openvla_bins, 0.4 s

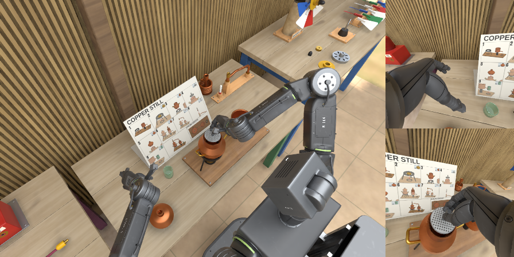R 86 9 1011, -38 51 77, -5 -84 54, 4, tips 13 30 104, 20 44 105, 6 50 105, -9 36 47, -18 35 42. L -205 174 925, 16 7 98, 96 23 -17, 81, tips 12 10 103, 20 -88 105, 5 -89 105, -8 -34 56, -18 -33 50. Base. Camera 1099, 0 -57 -82

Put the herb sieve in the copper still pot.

127 133 137 123 136 121 0 127 128 128 128 129 128 128 127 127 128 128 128 128 128 128 128 128 128 128 128 128 253 128 128 128 128 128 128 128 128 128 128 128 128 128 128 128 128 128 128
